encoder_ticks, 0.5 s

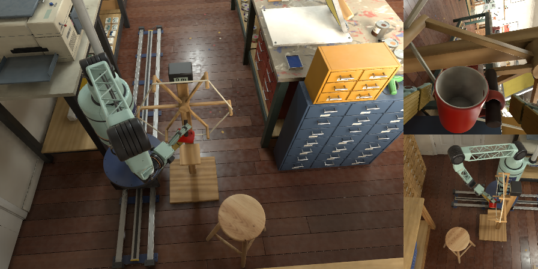R joints 65 69 130 -113 -69 -94, 442 -192 835, 58 79 -21, 33 1 94, 143. Torso joints 151. Camera 539 -1071 2117, 0 56 -83, 100 -4 -3
2784,2838,3532,764,1263,984,143,151

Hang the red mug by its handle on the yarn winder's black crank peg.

2818,2823,3486,710,1246,1047,142,151
